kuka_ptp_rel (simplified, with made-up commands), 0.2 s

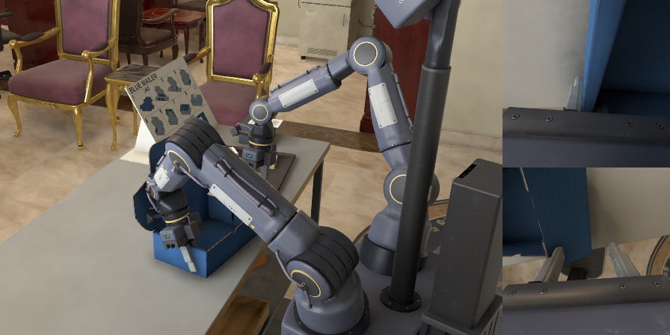R joints -3 34 6 95 -19 56 14, 486 -149 125, -1 13 -99, 11 -98 -13, 66. L joints -2 55 7 82 -20 70 28, 460 132 27, -39 -4 -92, 11 -99 0, 9. Torso joints 535. Base. Camera -439 1104 945, 54 -72 -44, -79 -61 2

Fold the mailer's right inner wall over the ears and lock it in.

R: PTP_REL {A1 -2.47, A2 1.43, A3 0.00, A4 0.53, A5 -0.34, A6 -1.36, A7 3.05}
R: GRIP(66.1)
L: GRIP(6.7)
